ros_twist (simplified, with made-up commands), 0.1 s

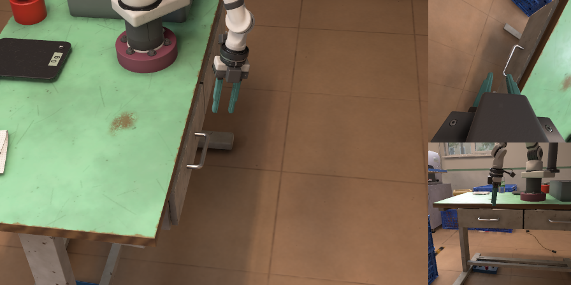R 337 15 785, -1 -23 -97, -45 -87 21, 30. Camera 1443 -768 1965, -60 40 -69, 59 81 -4

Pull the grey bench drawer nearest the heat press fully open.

twist: {linear: {x: -0.025, y: -0.056, z: -0.110}, angular: {x: -0.30, y: -0.07, z: -0.55}}
gripper: {position: 0.030}
